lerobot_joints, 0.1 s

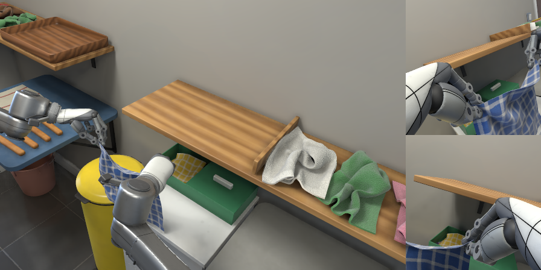R joints 51 60 -74 134 -2 -55 106, 575 -65 1002, 31 48 -82, 90 13 41, 0, tips 18 44 133, 27 52 135, 6 47 134, -12 47 60. L joints 34 75 -56 135 12 -31 86, 552 160 1001, 22 -50 -84, -86 30 -40, 0, tips 18 -45 135, 28 -54 136, 8 -51 135, -11 -47 60. Torso joints 724. Base. Camera 162 -572 1637, 62 51 -60, 67 -74 7
{"right_j1.pos": 51.2, "right_j2.pos": 59.8, "right_j3.pos": -74.0, "right_j4.pos": 133.5, "right_j5.pos": -1.8, "right_j6.pos": -54.6, "right_j7.pos": 106.2, "right_grip.pos": 0, "right_thumb_x.pos": 17.6, "right_thumb_y.pos": 44.5, "right_thumb_z.pos": 133.4, "right_index_x.pos": 27.0, "right_index_y.pos": 52.2, "right_index_z.pos": 135.1, "right_middle_x.pos": 5.5, "right_middle_y.pos": 47.1, "right_middle_z.pos": 133.5, "right_ring_x.pos": -11.5, "right_ring_y.pos": 46.7, "right_ring_z.pos": 60.4, "left_j1.pos": 33.9, "left_j2.pos": 74.5, "left_j3.pos": -56.3, "left_j4.pos": 134.9, "left_j5.pos": 11.7, "left_j6.pos": -30.7, "left_j7.pos": 85.8, "left_grip.pos": 0, "left_thumb_x.pos": 17.6, "left_thumb_y.pos": -45.0, "left_thumb_z.pos": 134.7, "left_index_x.pos": 27.9, "left_index_y.pos": -53.8, "left_index_z.pos": 135.6, "left_middle_x.pos": 7.7, "left_middle_y.pos": -51.3, "left_middle_z.pos": 135.3, "left_ring_x.pos": -10.9, "left_ring_y.pos": -47.1, "left_ring_z.pos": 59.9, "t1.pos": 723.9, "forward.pos": 0.0, "left.pos": 0.0, "turn_left.pos": 0.0}

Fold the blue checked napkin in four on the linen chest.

{"right_j1.pos": 49.1, "right_j2.pos": 57.8, "right_j3.pos": -73.7, "right_j4.pos": 131.6, "right_j5.pos": -7.0, "right_j6.pos": -55.8, "right_j7.pos": 106.4, "right_grip.pos": 0, "right_thumb_x.pos": 19.4, "right_thumb_y.pos": 63.2, "right_thumb_z.pos": 126.0, "right_index_x.pos": 22.6, "right_index_y.pos": 42.1, "right_index_z.pos": 130.7, "right_middle_x.pos": 5.3, "right_middle_y.pos": 41.2, "right_middle_z.pos": 130.0, "right_ring_x.pos": -11.5, "right_ring_y.pos": 46.7, "right_ring_z.pos": 60.4, "left_j1.pos": 28.5, "left_j2.pos": 70.6, "left_j3.pos": -52.6, "left_j4.pos": 133.4, "left_j5.pos": 4.1, "left_j6.pos": -32.6, "left_j7.pos": 87.4, "left_grip.pos": 0, "left_thumb_x.pos": 19.6, "left_thumb_y.pos": -68.1, "left_thumb_z.pos": 124.8, "left_index_x.pos": 22.2, "left_index_y.pos": -40.4, "left_index_z.pos": 130.2, "left_middle_x.pos": 5.2, "left_middle_y.pos": -41.0, "left_middle_z.pos": 129.2, "left_ring_x.pos": -10.9, "left_ring_y.pos": -47.2, "left_ring_z.pos": 59.9, "t1.pos": 723.9, "forward.pos": 0.0, "left.pos": 0.0, "turn_left.pos": 0.0}
